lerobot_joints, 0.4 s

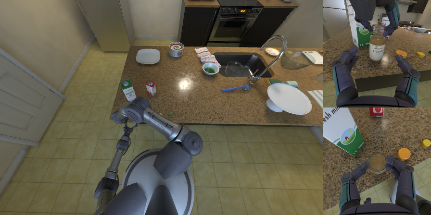R joints 109 -13 17 74 107 61 48, 424 -157 1003, 27 -65 -71, -92 -39 0, 26, tips 0 -19 96, 8 19 97, -8 18 97. L joints 30 10 117 73 10 -8 -69, 387 -103 969, 56 -83 -4, -83 -56 0, 65, tips 0 39 96, 8 -38 97, -8 -38 97. Torso joints 453. Camera 29 -46 1675, 36 -34 -87, -69 -72 0
{"right_j1.pos": 109.0, "right_j2.pos": -12.7, "right_j3.pos": 17.3, "right_j4.pos": 74.1, "right_j5.pos": 107.3, "right_j6.pos": 61.2, "right_j7.pos": 47.9, "right_grip.pos": 31, "right_thumb_x.pos": 0.0, "right_thumb_y.pos": -18.7, "right_thumb_z.pos": 95.7, "right_index_x.pos": 7.6, "right_index_y.pos": 19.5, "right_index_z.pos": 97.0, "right_middle_x.pos": -7.6, "right_middle_y.pos": 17.8, "right_middle_z.pos": 96.6, "left_j1.pos": 30.2, "left_j2.pos": 9.9, "left_j3.pos": 116.7, "left_j4.pos": 72.8, "left_j5.pos": 10.5, "left_j6.pos": -7.7, "left_j7.pos": -69.4, "left_grip.pos": 78, "left_thumb_x.pos": 0.0, "left_thumb_y.pos": 38.6, "left_thumb_z.pos": 96.1, "left_index_x.pos": 7.6, "left_index_y.pos": -37.7, "left_index_z.pos": 96.6, "left_middle_x.pos": -7.6, "left_middle_y.pos": -37.7, "left_middle_z.pos": 96.6, "t1.pos": 453.2}

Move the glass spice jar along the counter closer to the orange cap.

{"right_j1.pos": 108.9, "right_j2.pos": -12.8, "right_j3.pos": 17.3, "right_j4.pos": 73.9, "right_j5.pos": 107.3, "right_j6.pos": 61.2, "right_j7.pos": 48.0, "right_grip.pos": 34, "right_thumb_x.pos": 0.0, "right_thumb_y.pos": -19.7, "right_thumb_z.pos": 95.7, "right_index_x.pos": 7.6, "right_index_y.pos": 20.5, "right_index_z.pos": 97.0, "right_middle_x.pos": -7.6, "right_middle_y.pos": 18.8, "right_middle_z.pos": 96.6, "left_j1.pos": 30.2, "left_j2.pos": 9.9, "left_j3.pos": 116.7, "left_j4.pos": 72.8, "left_j5.pos": 10.5, "left_j6.pos": -7.7, "left_j7.pos": -69.4, "left_grip.pos": 79, "left_thumb_x.pos": 0.0, "left_thumb_y.pos": 38.8, "left_thumb_z.pos": 96.0, "left_index_x.pos": 7.6, "left_index_y.pos": -38.0, "left_index_z.pos": 96.6, "left_middle_x.pos": -7.6, "left_middle_y.pos": -38.0, "left_middle_z.pos": 96.6, "t1.pos": 453.2}
